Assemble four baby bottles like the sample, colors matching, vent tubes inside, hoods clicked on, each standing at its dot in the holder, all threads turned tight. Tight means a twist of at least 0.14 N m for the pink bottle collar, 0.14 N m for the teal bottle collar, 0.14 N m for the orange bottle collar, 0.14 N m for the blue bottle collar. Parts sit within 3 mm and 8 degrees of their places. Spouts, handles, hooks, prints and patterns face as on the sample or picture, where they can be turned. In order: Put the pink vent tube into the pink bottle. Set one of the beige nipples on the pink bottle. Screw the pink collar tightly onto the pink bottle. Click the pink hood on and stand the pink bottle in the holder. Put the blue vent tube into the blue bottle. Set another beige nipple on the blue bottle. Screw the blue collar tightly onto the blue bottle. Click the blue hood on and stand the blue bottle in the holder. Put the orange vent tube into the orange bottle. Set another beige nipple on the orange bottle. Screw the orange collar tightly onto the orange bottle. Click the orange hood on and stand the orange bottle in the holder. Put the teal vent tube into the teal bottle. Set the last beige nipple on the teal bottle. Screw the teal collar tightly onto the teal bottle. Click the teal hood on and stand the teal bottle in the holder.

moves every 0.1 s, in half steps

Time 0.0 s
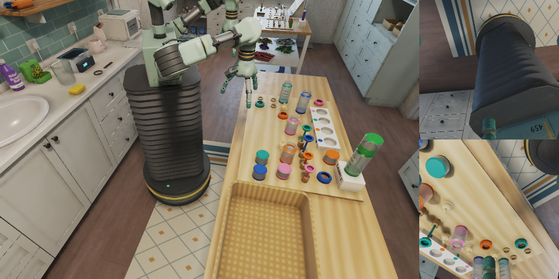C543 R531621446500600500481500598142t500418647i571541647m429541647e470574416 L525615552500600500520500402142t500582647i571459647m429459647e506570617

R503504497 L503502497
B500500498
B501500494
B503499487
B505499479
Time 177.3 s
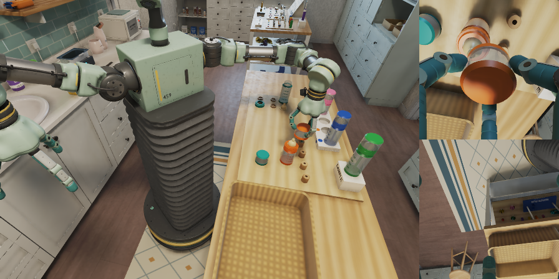C543 R407599326500600500579500561142t500418647i571541647m429541647e352552368 L593645420501600500583499556050t500532646i529483646m471483646e591599489

L460512502
hold
hold
hold
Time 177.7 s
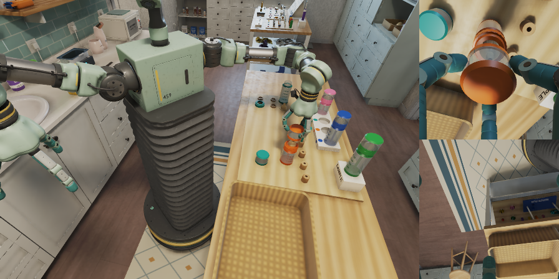C543 R407599326500600500579500561142t500418647i571541647m429541647e352552368 L586647420500600500575500566050t500532646i529483646m471483646e591600489

L499502501500500500500
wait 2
L500518503
L501536501
L501552504
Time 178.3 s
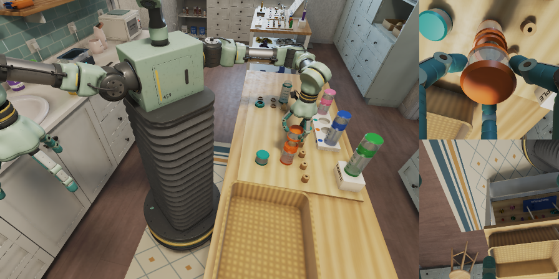C543 R407599326500600500579500561142t500418647i571541647m429541647e352552368 L586648420500600500575500566050t500532646i529483646m471483646e591601489

L500556503
L500550503i480510492
L499540501
L500530503
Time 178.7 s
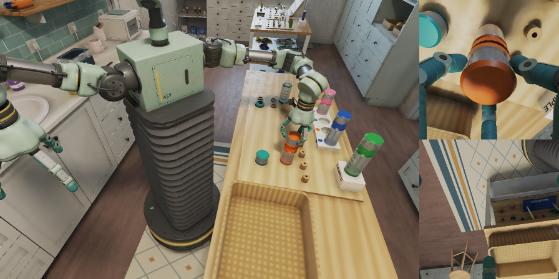C543 R407599326500600500579500561142t500418647i571541647m429541647e352552368 L586657420500600500575500566051t500532646i529483646m470483646e590606490

L499524501
L500522503
L499524501
L500528503i481510493
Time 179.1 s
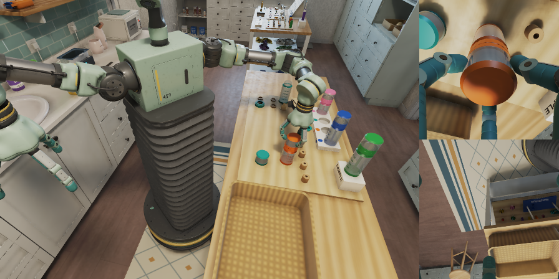C543 R407599326500600500579500561142t500418647i571541647m429541647e352551368 L586659420500600500575500566051t500533646i529483645m470483646e590607490

L500532503
hold
hold
hold
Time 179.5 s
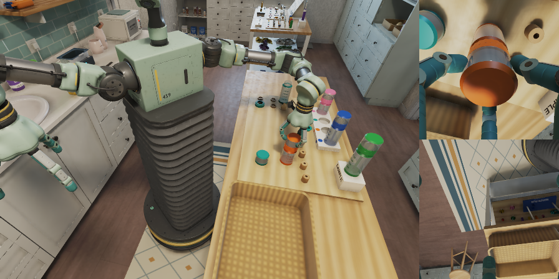C543 R406599326500600500579500561142t500418647i571541647m429541647e352552368 L586660420501600499575500566051t500533645i529484645m470483645e590607490

L499498504501504501500
L500466508501510501500
L504440533501526501500
L511420562500542500500
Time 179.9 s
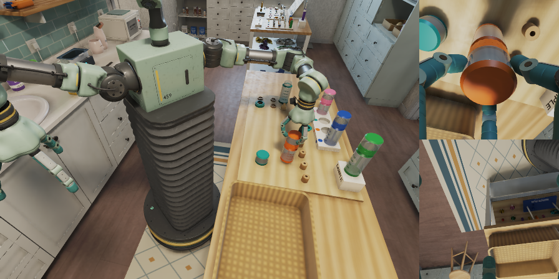C543 R407599325500600500579500561142t500418647i571541647m429541647e352552368 L587656421500600500578500562051t500533645i529483645m470483646e590605490

L516436602500556500500
L520462626500562500500
L524486639500564500500
L525496640500564500500
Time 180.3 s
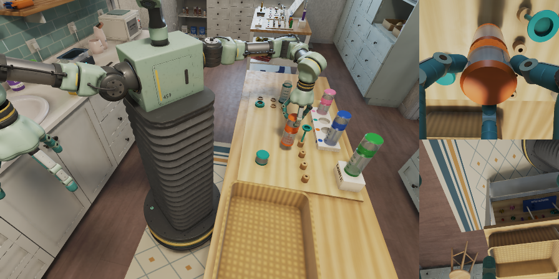C543 R407599326500600500579500561142t500418647i571541647m429541647e352552368 L590647442500600500596500529051t500533645i529483645m470483646e588598508

L525498640500562500500
L527498639500562500500
L538498633500562500500
L554498621503564500500
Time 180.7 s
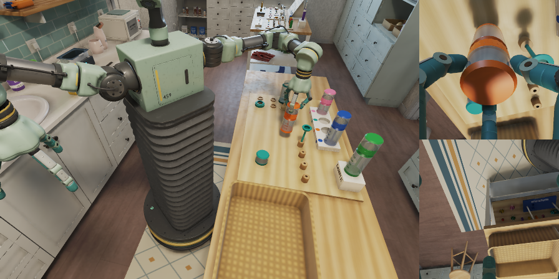C543 R407599326500600500579500561142t500418647i571541647m429541647e352552368 L595647464500600499600500495051t500533645i529483645m470483646e580595530

L585498581503564500500
L611498539501564499500
L632498503500564500500
L639498487500564500500
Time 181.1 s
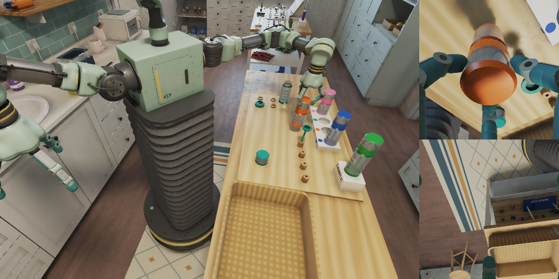C543 R407599326500600500579500561142t500418647i571541647m429541647e352551368 L613647471499600500592501460051t500533645i529483645m470483646e578595533

L640498480501564499500
L639498482500564497500
L636500482500564497500
L630502482500562497500
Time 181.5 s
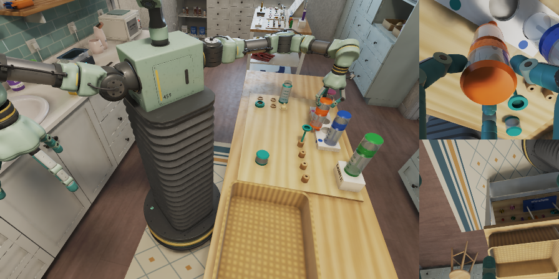C543 R407599326500600500579500561142t500418647i571541647m429541647e352552368 L636646468499600500572501430051t500533645i529483645m470483646e585596518

L606516483500554497500
L578530488500544497500
L544530493500528497500
hold
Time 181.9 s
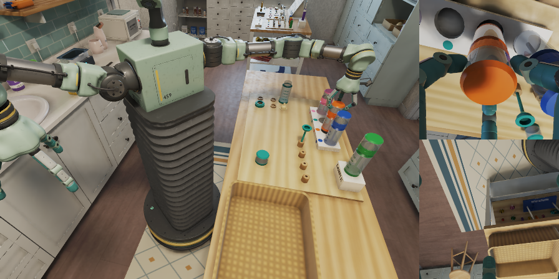C543 R407599326500600500579500561142t500418647i571541647m429541647e352552368 L649650466499600500554500416051t500533645i529483645m470483646e589596503

hold
hold
hold
hold
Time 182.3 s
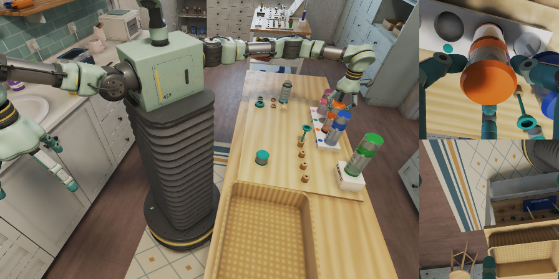C543 R407599326500600500579500561142t500418647i571541647m429541647e352552368 L649651466500600500553500415051t500533645i529483645m470483646e589596502

L499502501500502500500
hold
L496504501
L493506501
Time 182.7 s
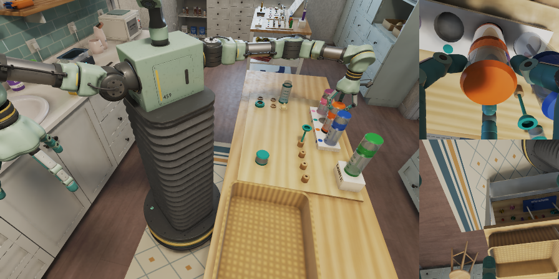C543 R407599326500600500579500561142t500418647i571541647m429541647e352552368 L649651466500600500552500415051t500533645i529483645m470483646e589596502

L493516501
L496524501
L497530503
L499528501
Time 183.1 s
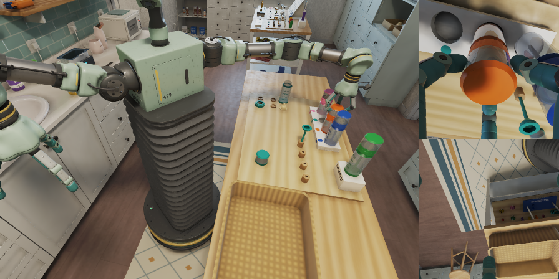C543 R407599326500600500579500561142t500418647i571541647m429541647e352552368 L649654466500600500552500414051t500533645i529483645m470483646e589598503

L499524501
L499518501
L499512501
hold
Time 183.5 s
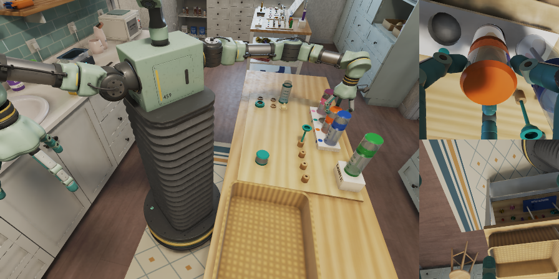C543 R407599326500600500579500561142t500418647i571541647m429541647e352552368 L649657466500600500552500415051t500533645i529483645m470483646e589599503

hold
Lt500488497i485509495m516509495
L499502501t500496499i494504498m506503498
Lt500501500i501500500m499500500
L499498501t500502500i502499500m498499500
L497486503t500503500i502498500m497498500
L497468503t500504500i503498500m497498500
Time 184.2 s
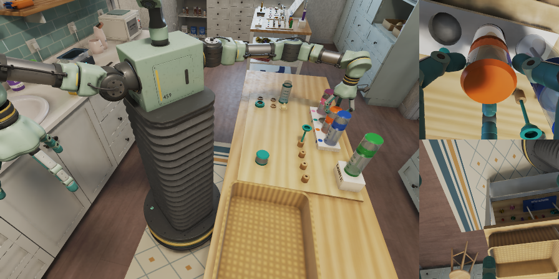C543 R407599326500600500579500561142t500418647i571541647m429541647e352552368 L649656466500600500552500415058t500536646i532482646m467481646e589599503

L489444503500496500500
L476430504500490500500
L442438512500474500500t500502500i502499500m499499500
L406462516500456500500i502499501
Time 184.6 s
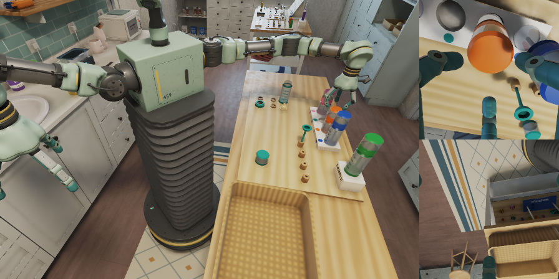C543 R407599326500600500579500561142t500418647i571541647m429541647e352552368 L646647466500600500556500417062t500539646i534481646m466480646e588595507

L380496514500442500500t500502501i502499501m499499501
L368524500499436501500
L374540472499434501500
L387548439499434501500
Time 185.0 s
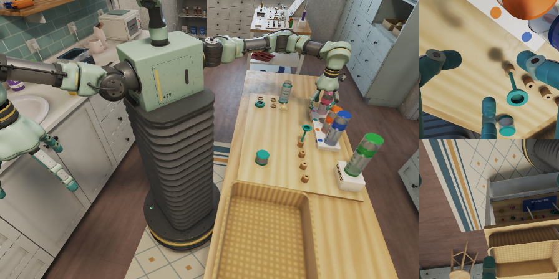C543 R407599326500600500579500561142t500418647i571541647m429541647e352552368 L624649466501600500583499444066t500541647i536480647m464479647e583596522

L408548411499434501500
L425548397499436501500
L442540403499444501500e522520437
L457532419499454501500
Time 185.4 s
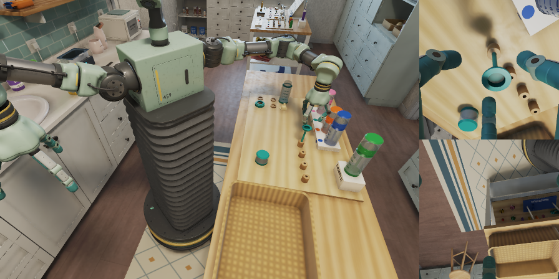C543 R407599326500600500579500561142t500418647i571541647m429541647e352551368 L612656450500600500597500476066t500541647i536480647m464479647e586600516

L474518450499470501500
hold
hold
hold
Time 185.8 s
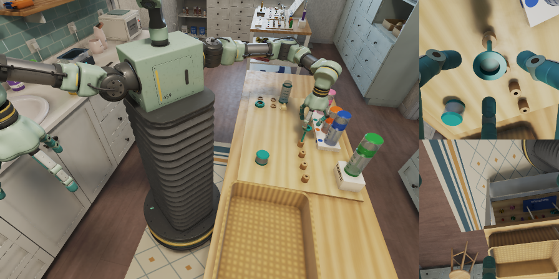C543 R407599326500600500579500561142t500418647i571541647m429541647e352552368 L610658445500600500599500485066t500541647i536480647m464479647e587601512

L499502501500500500500
hold
L499508501t500498500i498501500m502501500
L499520501t500495499i494503499m507504499
L500530500t500499500i498501500m502501500
